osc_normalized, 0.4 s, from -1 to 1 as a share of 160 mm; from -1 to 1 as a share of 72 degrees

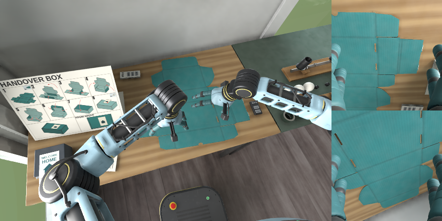R 514 -72 950, 22 21 -95, 24 93 26, 112, tips 19 -66 131, 19 66 131, -19 66 131, -19 -66 131. L 443 117 979, 0 0 -100, 2 100 0, 112, tips 19 66 131, 19 -66 131, -19 -66 131, -19 66 131. Base. Camera 221 182 1607, 41 -10 -91, -19 -98 2

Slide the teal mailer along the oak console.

[-0.176, -0.129, 0.079, -0.115, 0.092, 0.126, -1.00, 0.000, 0.000, 0.000, 0.000, 0.000, 0.000, 0.000, 0.000, 0.000, 0.000, 0.000, 0.000, 0.000, 0.000, 0.000, 0.000, 0.000, 0.000, -1.00, 0.000, 0.000, 0.000, 0.000, 0.000, 0.000, 0.000, 0.000, 0.000, 0.000, 0.000, 0.000, 0.000, 0.000, 0.000]
